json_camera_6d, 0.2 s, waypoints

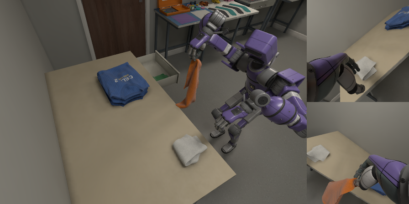R 239 -250 1002, -2 69 73, -88 34 -34, 1, tips 14 41 123, 21 55 125, 3 57 125, -12 51 122. L 359 123 920, -15 71 69, 93 -13 34, 43, tips 15 -18 124, 21 -76 126, 4 -76 126, -13 -76 122. Base. Camera 1697, 2 -69 -73
{"right": {"position": [0.239, -0.250, 1.002], "rotation": [0.480, 0.645, -0.594, -0.877, 0.337, -0.342], "gripper": 0.001, "thumb": [0.014, 0.041, 0.123], "index": [0.021, 0.055, 0.125], "middle": [0.003, 0.057, 0.125], "ring": [-0.012, 0.051, 0.122]}, "left": {"position": [0.359, 0.123, 0.920], "rotation": [-0.328, -0.691, 0.644, 0.932, -0.126, 0.339], "gripper": 0.043, "thumb": [0.015, -0.018, 0.124], "index": [0.021, -0.076, 0.126], "middle": [0.004, -0.076, 0.126], "ring": [-0.013, -0.076, 0.122]}, "base": [0.000, 0.000, 0.000]}

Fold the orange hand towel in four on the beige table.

{"right": {"position": [0.237, -0.248, 1.002], "rotation": [0.479, 0.645, -0.595, -0.877, 0.340, -0.339], "gripper": 0.000, "thumb": [0.018, 0.058, 0.116], "index": [0.020, 0.043, 0.120], "middle": [0.004, 0.051, 0.123], "ring": [-0.012, 0.051, 0.122]}, "left": {"position": [0.356, 0.125, 0.921], "rotation": [-0.328, -0.691, 0.644, 0.933, -0.129, 0.337], "gripper": 0.043, "thumb": [0.015, -0.018, 0.124], "index": [0.021, -0.076, 0.126], "middle": [0.004, -0.076, 0.126], "ring": [-0.013, -0.075, 0.122]}, "base": [0.000, 0.000, 0.000]}
